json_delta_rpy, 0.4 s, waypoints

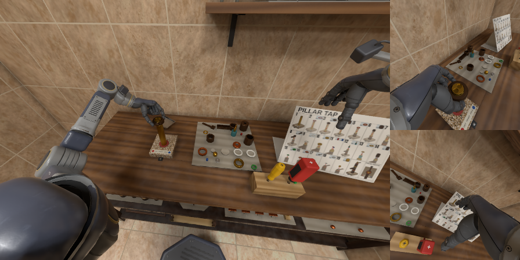R 532 -260 388, 0 0 -100, 100 0 0, 96, tips 15 -12 123, 21 106 124, 4 106 125, -13 107 122, -28 104 102. L 524 352 205, -22 -53 -82, -92 40 -1, 35, tips 16 -12 124, 15 -79 125, 6 -45 63, -10 -43 56, -22 -42 51. Base. Head 18 44. Camera 112 26 616, 68 22 -70, 31 -95 0

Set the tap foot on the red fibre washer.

{"right": {"position": {"x": -0.2, "y": 0.0, "z": 0.0}, "rotation": {"roll": 0.0, "pitch": -0.1, "yaw": 0.0}}, "left": {"position": {"x": -0.3, "y": -0.3, "z": -95.1}, "grip": 0.20, "thumb": {"thumb_x": 0.0, "thumb_y": -19.0, "thumb_z": -3.0}, "index": {"index_x": 1.7, "index_y": 17.9, "index_z": -3.0}, "middle": {"middle_x": 0.0, "middle_y": -0.1, "middle_z": 0.0}, "ring": {"ring_x": -0.1, "ring_y": -0.3, "ring_z": -0.1}, "little": {"little_x": 0.3, "little_y": 0.0, "little_z": -0.1}}, "base": {"forward": -0.1, "left": -0.1, "turn_left": 0.0}}
